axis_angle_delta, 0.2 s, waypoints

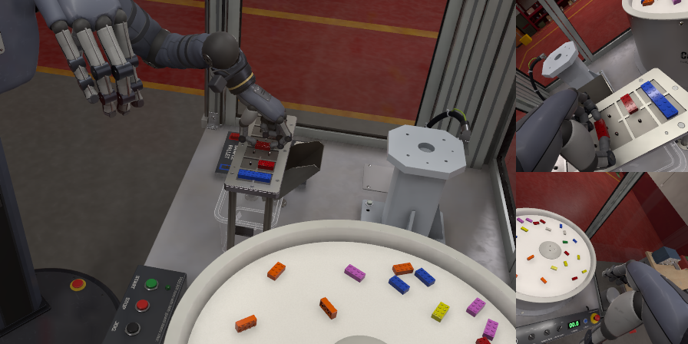R 611 -11 1379, 0 0 -100, 100 0 0, 96, tips 15 -12 123, 21 106 124, 4 106 125, -13 107 122, -28 104 102. L 434 434 973, 7 -9 -99, -80 -59 0, 16, tips 17 -25 106, 17 -67 107, 7 -44 72, -10 -40 64, -21 -39 58. Base. Camera 1146 -297 1721, -55 56 -62, 68 73 6

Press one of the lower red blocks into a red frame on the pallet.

right position: 0.0 0.0 0.0
left position: 0.0 0.0 0.0; rotation: 0.91 0.28 0.31 0.6; gripper: 0.1; thumb: 0.1 -0.8 -0.2; index: 0.2 0.8 -0.3; middle: 0.0 0.0 -0.3; ring: 0.0 0.0 -0.3; little: 0.1 0.0 -0.2
base: 0.0 0.0 0.0
